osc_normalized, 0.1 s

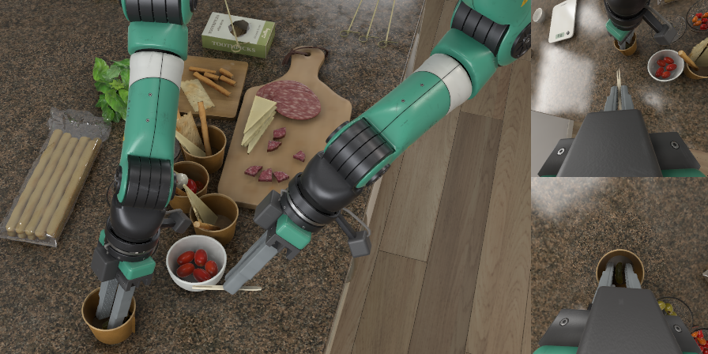R 337 -46 936, 35 -7 -93, -26 -96 -2, 21. L 236 99 1054, 51 -34 -79, -80 -52 -29, 6. Base. Camera 668 497 1945, -50 -41 -76, -63 77 1

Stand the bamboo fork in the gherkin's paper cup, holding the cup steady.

[-0.005, 0.004, 0.037, 0.018, -0.021, 0.014, 0.48, 0.000, 0.000, 0.000, 0.000, 0.000, 0.000, 0.87, 0.000, 0.000, 0.000]
